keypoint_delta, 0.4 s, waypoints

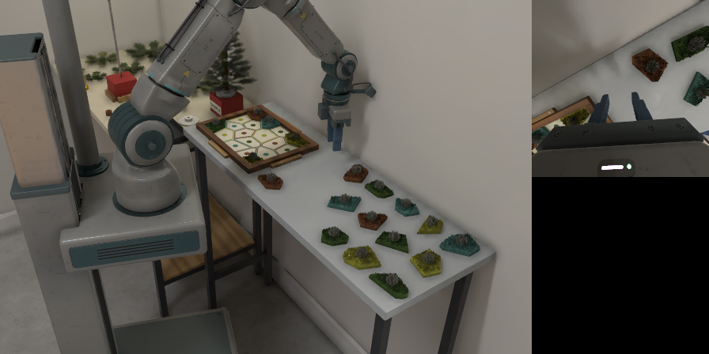R 178 771 1326, 0 100 0, 19 0 -98, 40. Camera 1621, 0 55 83, 100 1 0

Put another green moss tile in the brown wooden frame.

R603512369493501496509500501
